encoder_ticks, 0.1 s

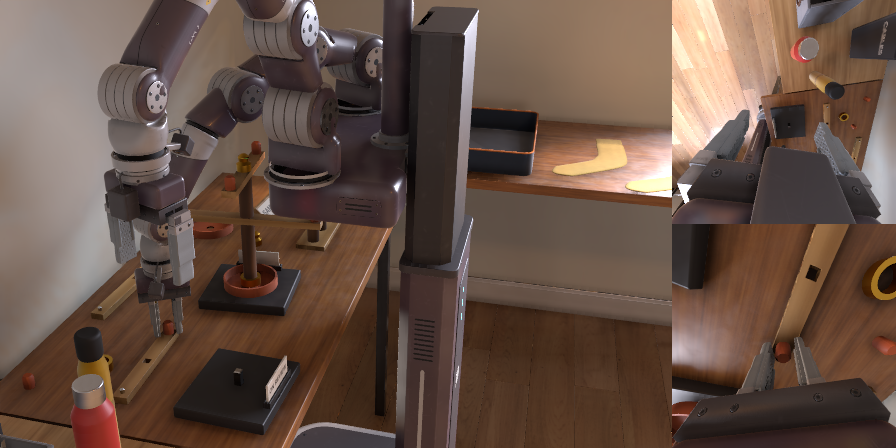R joints -58 73 28 42 -1 38 117, 325 231 29, 1 -1 -100, 85 53 0, 30. L joints 78 18 9 100 0 52 -7, 139 572 371, 0 0 -100, 95 -32 0, 94. Torso joints 779. Base. Camera -333 1384 856, 24 -87 -43, -96 -27 -1
1388,2878,2361,2522,2034,2479,3375,30,2940,2258,2155,3191,2049,2636,1964,94,779,0,0,2048

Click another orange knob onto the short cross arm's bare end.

1389,2865,2365,2531,2034,2479,3375,30,2931,2255,2161,3201,2049,2624,1973,94,779,0,0,2048
